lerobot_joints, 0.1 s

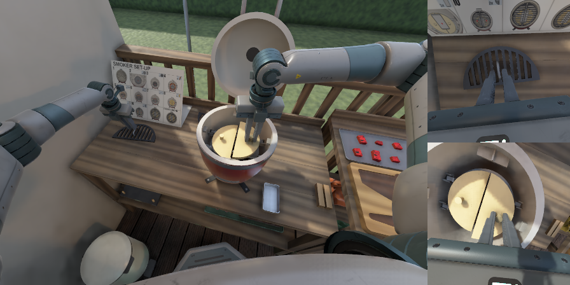R joints 94 46 -96 125 -90 86 91, 491 -207 248, 0 -1 -100, -20 -98 1, 17. L joints 72 31 -85 55 78 -65 8, 804 310 66, 20 -6 -98, -29 -96 0, 17. Torso joints 721. Base. Head -9 52. Camera 131 -13 719, 60 -10 -79, -16 -99 0
{"right_j1.pos": 93.7, "right_j2.pos": 46.5, "right_j3.pos": -96.0, "right_j4.pos": 125.5, "right_j5.pos": -90.2, "right_j6.pos": 86.1, "right_j7.pos": 90.6, "right_grip.pos": 13, "left_j1.pos": 72.1, "left_j2.pos": 30.9, "left_j3.pos": -85.2, "left_j4.pos": 54.8, "left_j5.pos": 78.1, "left_j6.pos": -65.3, "left_j7.pos": 7.9, "left_grip.pos": 13, "t1.pos": 721.0, "forward.pos": 0.0, "left.pos": 0.0, "turn_left.pos": 0.0, "pan.pos": -9.4, "tilt.pos": 51.9}

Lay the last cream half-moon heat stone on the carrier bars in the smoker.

{"right_j1.pos": 93.1, "right_j2.pos": 46.5, "right_j3.pos": -96.2, "right_j4.pos": 125.5, "right_j5.pos": -91.0, "right_j6.pos": 85.7, "right_j7.pos": 90.6, "right_grip.pos": 0, "left_j1.pos": 72.0, "left_j2.pos": 30.9, "left_j3.pos": -85.2, "left_j4.pos": 54.8, "left_j5.pos": 78.1, "left_j6.pos": -65.3, "left_j7.pos": 7.8, "left_grip.pos": 13, "t1.pos": 721.1, "forward.pos": 0.0, "left.pos": -0.1, "turn_left.pos": 0.0, "pan.pos": -9.3, "tilt.pos": 51.9}
